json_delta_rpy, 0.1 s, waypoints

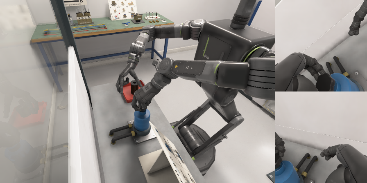R 507 -64 196, -8 64 -76, 99 12 0, 96, tips 15 -11 123, 24 105 124, 6 105 125, -10 40 66, -21 39 60. L 496 79 199, 0 1 -100, -100 3 0, 33, tips 22 -22 124, 23 -72 126, 5 -68 125, -10 -42 56, -22 -41 51. Base. Camera 680 515 709, -26 -70 -66, -94 34 0

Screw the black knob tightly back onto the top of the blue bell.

{"right": {"position": {"x": 0.2, "y": 0.4, "z": 0.0}, "thumb": {"thumb_x": 0.0, "thumb_y": -0.2, "thumb_z": 0.3}, "index": {"index_x": 0.1, "index_y": 0.9, "index_z": 0.3}, "middle": {"middle_x": -0.1, "middle_y": 0.8, "middle_z": -0.1}, "ring": {"ring_x": -0.1, "ring_y": 0.2, "ring_z": -1.0}, "little": {"little_x": 0.3, "little_y": -0.1, "little_z": 0.1}}, "left": {"position": {"x": 0.3, "y": -1.2, "z": -0.2}, "rotation": {"roll": 0.0, "pitch": 0.1, "yaw": 1.5}, "grip": 0.19, "thumb": {"thumb_x": -6.0, "thumb_y": -18.0, "thumb_z": -4.0}, "index": {"index_x": 0.0, "index_y": 10.0, "index_z": -2.0}, "middle": {"middle_x": 1.0, "middle_y": 7.0, "middle_z": -2.0}, "ring": {"ring_x": 0.1, "ring_y": -1.5, "ring_z": -0.7}, "little": {"little_x": 0.2, "little_y": -0.6, "little_z": -0.7}}, "base": {"forward": 0.4, "left": 0.2, "turn_left": 0.0}}
